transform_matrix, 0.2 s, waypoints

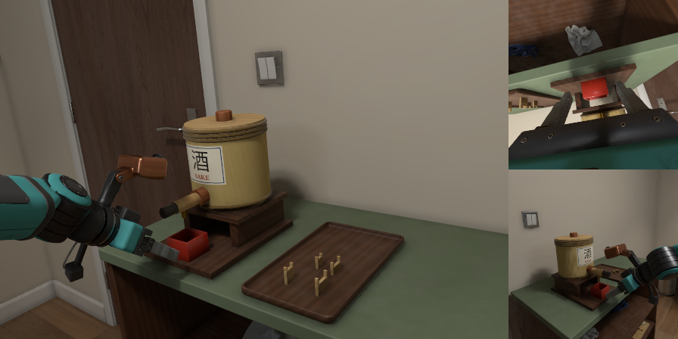R 562 -6 60, 71 -27 -65, 36 93 1, 80. Camera -93 -423 412, 92 29 -27, 28 -96 -9
matrix: -0.603 0.360 0.712 0.562 0.240 0.933 -0.268 -0.006 -0.760 0.010 -0.649 0.060; gripper: 0.080

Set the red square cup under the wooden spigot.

matrix: -0.606 0.359 0.710 0.525 0.242 0.933 -0.265 0.008 -0.758 0.011 -0.653 0.084
